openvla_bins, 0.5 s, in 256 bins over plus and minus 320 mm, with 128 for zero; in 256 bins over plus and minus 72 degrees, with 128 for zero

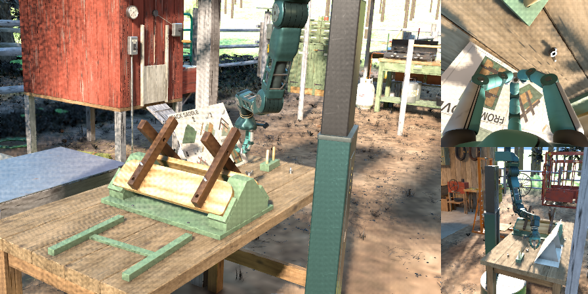R 97 12 2294, -13 98 16, -37 10 -92, 12, tips 0 -12 151, 13 8 151, -13 8 151. Base. Camera 641, 4 -97 -25

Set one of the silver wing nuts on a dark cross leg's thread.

94 120 88 118 97 142 0 128 128 128 128 129 129 128 129 128 128 128 128
